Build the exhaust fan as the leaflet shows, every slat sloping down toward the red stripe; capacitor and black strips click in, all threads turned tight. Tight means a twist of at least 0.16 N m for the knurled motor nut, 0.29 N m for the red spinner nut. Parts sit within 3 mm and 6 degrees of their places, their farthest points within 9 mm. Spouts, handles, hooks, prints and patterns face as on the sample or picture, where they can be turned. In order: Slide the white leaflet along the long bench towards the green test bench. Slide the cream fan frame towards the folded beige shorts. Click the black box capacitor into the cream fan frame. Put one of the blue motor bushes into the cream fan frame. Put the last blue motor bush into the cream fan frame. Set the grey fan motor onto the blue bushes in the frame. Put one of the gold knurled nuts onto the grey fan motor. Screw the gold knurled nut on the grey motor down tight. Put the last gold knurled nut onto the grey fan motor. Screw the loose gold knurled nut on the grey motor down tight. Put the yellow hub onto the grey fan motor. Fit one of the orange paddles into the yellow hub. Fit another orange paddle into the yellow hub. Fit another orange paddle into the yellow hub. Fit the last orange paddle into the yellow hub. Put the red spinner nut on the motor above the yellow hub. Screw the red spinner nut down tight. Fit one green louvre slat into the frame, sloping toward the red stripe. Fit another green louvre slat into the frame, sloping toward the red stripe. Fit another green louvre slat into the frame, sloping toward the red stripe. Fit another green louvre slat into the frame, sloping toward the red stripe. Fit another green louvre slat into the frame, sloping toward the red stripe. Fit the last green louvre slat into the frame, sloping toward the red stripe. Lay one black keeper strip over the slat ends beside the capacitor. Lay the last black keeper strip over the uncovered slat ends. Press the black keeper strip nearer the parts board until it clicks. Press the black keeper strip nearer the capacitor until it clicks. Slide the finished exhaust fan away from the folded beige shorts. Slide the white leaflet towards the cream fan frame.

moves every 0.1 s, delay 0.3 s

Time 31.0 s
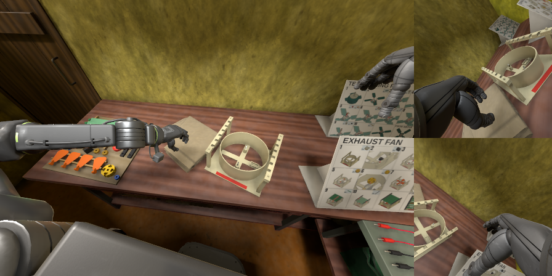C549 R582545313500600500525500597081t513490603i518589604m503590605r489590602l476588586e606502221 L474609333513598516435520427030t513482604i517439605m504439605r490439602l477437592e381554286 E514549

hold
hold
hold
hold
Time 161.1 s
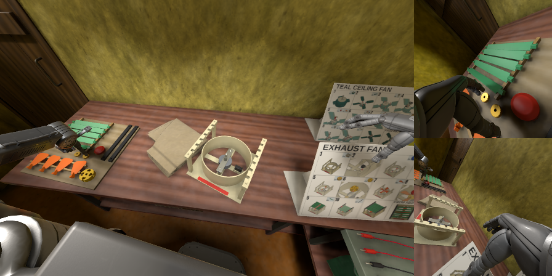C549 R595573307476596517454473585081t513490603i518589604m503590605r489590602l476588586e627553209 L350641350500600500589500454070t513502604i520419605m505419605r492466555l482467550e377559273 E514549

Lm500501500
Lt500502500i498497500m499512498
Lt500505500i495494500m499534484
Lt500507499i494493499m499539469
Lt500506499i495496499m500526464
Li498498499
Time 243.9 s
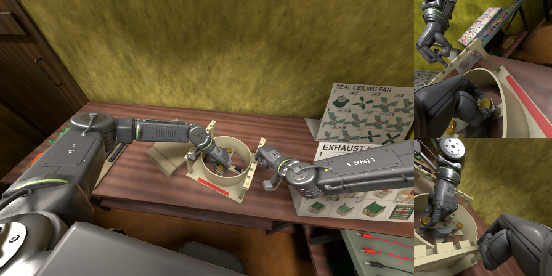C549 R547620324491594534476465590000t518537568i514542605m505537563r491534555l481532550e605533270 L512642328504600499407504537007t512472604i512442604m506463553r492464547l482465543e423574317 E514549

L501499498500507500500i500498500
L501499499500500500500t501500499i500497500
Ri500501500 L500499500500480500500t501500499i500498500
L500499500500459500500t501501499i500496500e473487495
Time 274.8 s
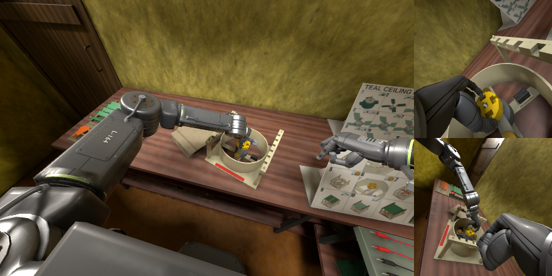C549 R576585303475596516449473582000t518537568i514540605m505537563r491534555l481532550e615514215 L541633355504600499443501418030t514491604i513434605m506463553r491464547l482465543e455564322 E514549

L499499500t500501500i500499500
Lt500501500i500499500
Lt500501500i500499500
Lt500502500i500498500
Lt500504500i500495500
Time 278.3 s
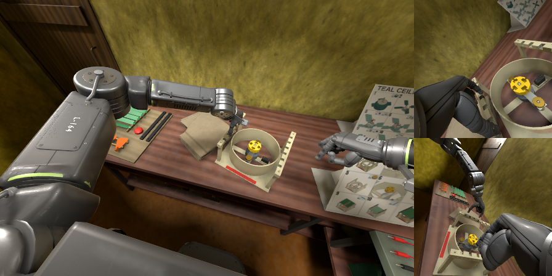C549 R575585303475596516449473582000t518537568i514540605m505537563r491534555l481532550e614514216 L528610356504600499443501418046t513500604i512421605m506463562r492466555l482467550e439549323 E514549

B502569500
B502568500
B501565500
B501560500
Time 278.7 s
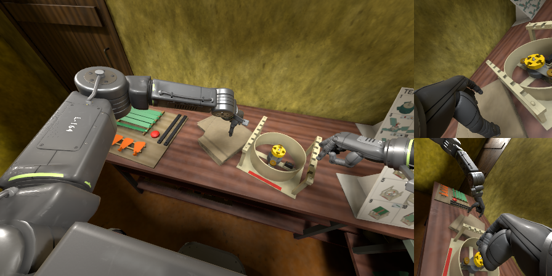C549 R576585303475595516449473582000t518537568i514540605m505537563r491534555l481532550e615514216 L528610356504600499443501418046t513500604i512421605m506463562r492466555l482467550e440549323 E514549

B501553500
B501545500
B500536500
B500526500
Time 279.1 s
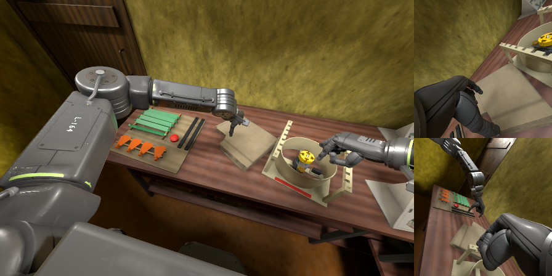C549 R576585303475596516449473582000t518537568i514540605m505537563r491534555l481532550e616514215 L529610356504600498443501418046t513500604i512421605m506463562r492466555l482467550e441549322 E514549

B500515500
hold
hold
hold
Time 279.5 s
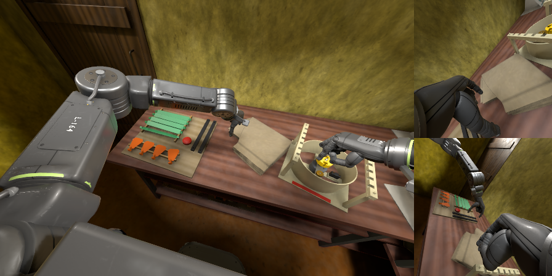C549 R576585303475596516449473582000t518537568i514540605m505537563r491534555l481532550e617514215 L529610356504600498443501418046t513500604i512421605m506463562r492466555l482467550e442549322 E514549

hold
hold
hold
hold
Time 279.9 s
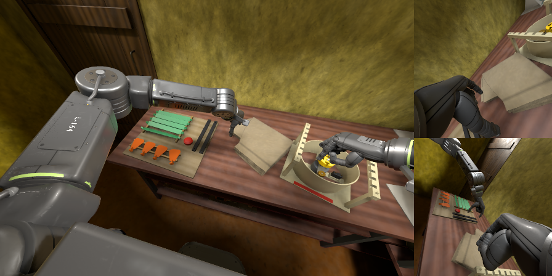C549 R576585303475595516449473582000t518537568i514540605m505537563r491534555l481532550e615514215 L528610356504600499443501418046t513500604i512421605m506463562r492466555l482467550e440549323 E514549

hold
hold
Li500499500
Lt500503500i500496500
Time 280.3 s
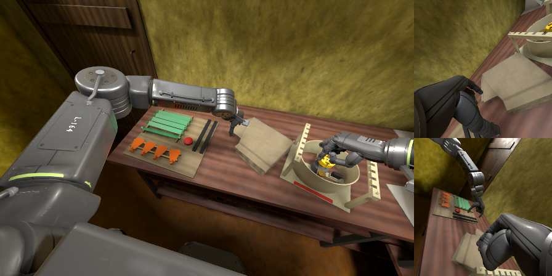C549 R576585303475596516449473582000t518537568i514540605m505537563r491534555l481532550e615514215 L528610356504600499443501418046t513500604i512421605m506463562r492466555l482467550e441549323 E514549

Lt500507499i500493499
Lt500509499i500492499
Lt500507499
hold
hold
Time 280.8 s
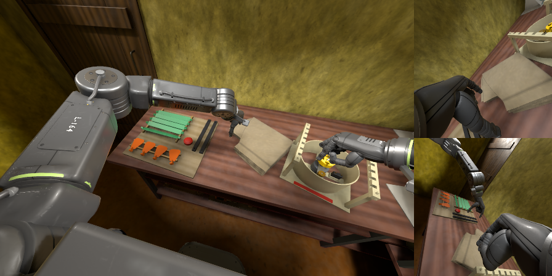C549 R576585303475595516449473582000t518537568i514540605m505537563r491534555l481532550e615514215 L528610356504600499443501418051t513503604i512417605m506463562r492466555l482467550e440549323 E514549

hold
L491502497501503499500t500499501i500502501
L483506495503506498500t500493501i500507499
L467512492505512497500t500490499i500512492
L454517489506517495500t500488494i500512488
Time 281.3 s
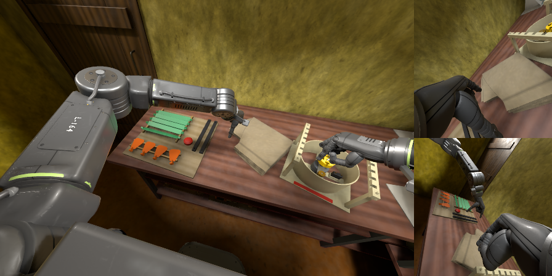C549 R576585303475595516449473582000t518537568i514540605m505537563r491534555l481532550e615514215 L528610356504600499443501418060t513510603i512413605m506463562r492466555l482467550e440549323 E514549

L441521486508522493500i500510488
L434524484509525492500i501510493e426513472
L429527483509527491500i501510497e428507466
Re500500502 L431527482507527490500t500504489i501505499e441495466
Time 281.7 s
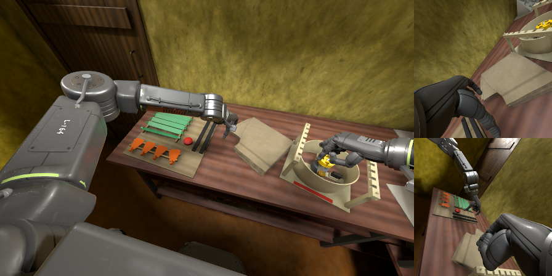C549 R576585303475595516449473582000t518537568i514540605m505537563r491534555l481532550e615514215 L520613354507600503435506425043t512501602i512427598m506463562r492466555l482467550e430551321 E514549

L443522485505522491500t499500488i500505500e461486474
L458516490504516493500t500491492e482475486
L469511494503511494500t500489495i500503501e500467497
L474509496503509495500t501489497e504471500
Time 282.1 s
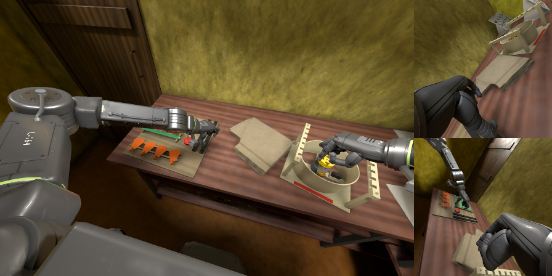C549 R576585303475595516449473582000t518537568i514540605m505537563r491534555l481532550e616514215 L500622349517598508417519448031t513494599i514438591m506463562r492466555l482467550e407555311 E514549

L475508495502509496500t501496499e500483498
L471510494502510496500e490498492
L458515490502516494500t500499500e480512485
L444522487503521491500t499500500i500501499e474524480
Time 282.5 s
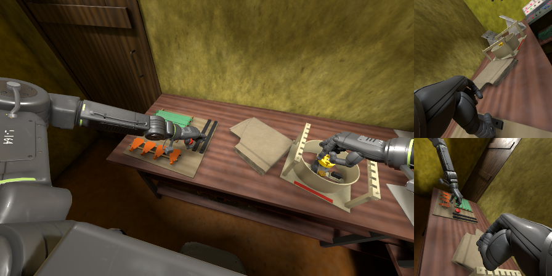C549 R576585303475596516449473582000t518537568i514540605m505537563r491534555l481532550e616514216 L488626347527596509412528463019t513484591i514442592m506463562r492466555l482467550e402547308 E514549

Re500499502 L435526484503525490500t500497499i501504498m500500499r500500499l500500499e474531478
Re499499502 L434528484502525490500t500499500i500501500m500500501r500500501l501500500e480535481
L442526486501522491500t501498500i500498500r500500501e489534488
L454523489501518493500l500500501e495531493
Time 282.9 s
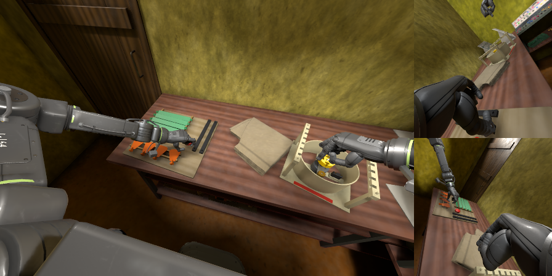C549 R576586303475595516449473582000t518537568i514540605m505537563r491534555l481532550e616514216 L476631345535593508410536478016t514482590i514442592m506463562r492466555l482467550e397549303 E514549

L472520492500512495500e501525499
L488517495500507497500e504519502
L498511497
hold
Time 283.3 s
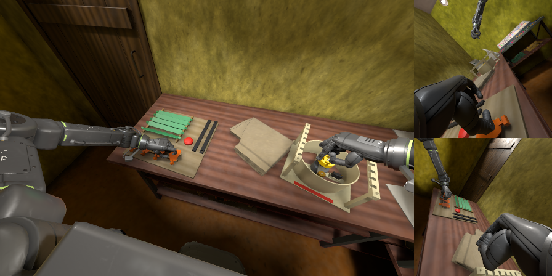C549 R576585303475596516449473582000t518537568i514540605m505537563r491534555l481532550e616514216 L458639340546589499411546502014t514479590i514442591m506463563r492466556l482467550e392559298 E514549

hold
hold
hold
hold
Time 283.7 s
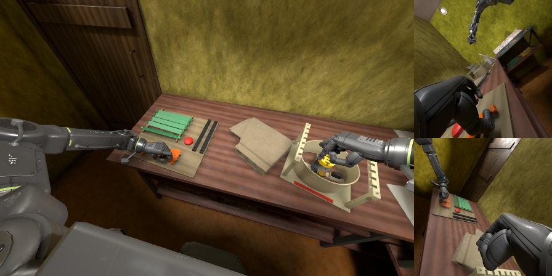C549 R576585303475596516449473582000t518537568i514540605m505537563r491534555l481532550e615514216 L454643339549587496413549507014t514479590i514442591m506463563r492466556l482467550e392564298 E514549

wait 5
L503504499
L505510499
L506514499e507512505
L507515499e506514503
L507514499
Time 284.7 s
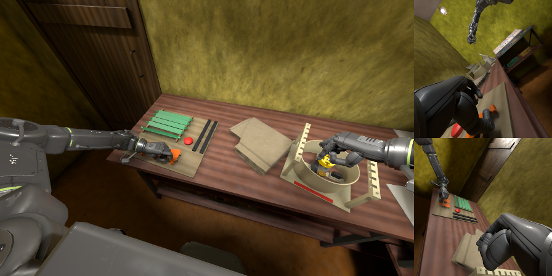C549 R576585303475596516449473582000t518537568i514540605m505537563r491534555l481532550e615514216 L455644339548587496413549507014t514479590i514442591m506463563r492466556l482467550e392564298 E514549

L506511499
L504507499
hold
hold
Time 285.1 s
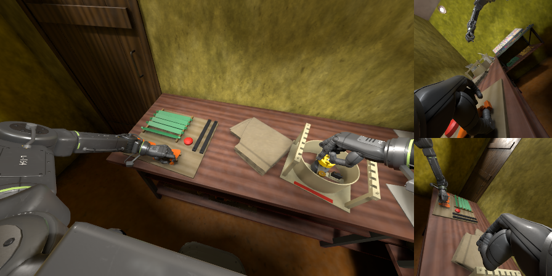C549 R576585303475596516449473582000t518537568i514540605m505537563r491534555l481532550e615514216 L457649339548587496413549507014t514479590i514442591m506463563r492466556l482467550e394568300 E514549

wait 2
L500500499
Lt500498500i500502500
L501501498t500495500i500504500
hold
L501500499i500504500
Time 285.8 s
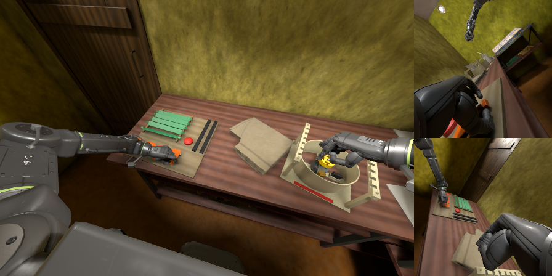C549 R576585303475596516449473582000t518537568i514540605m505537563r491534555l481532550e615514216 L458650339548587496413548507014t515479590i514442591m506463563r492466556l482467550e395569300 E514549

Li500504500
Lt500499500i500504500
Lt500498500i500504500
Lt500499500i500500501
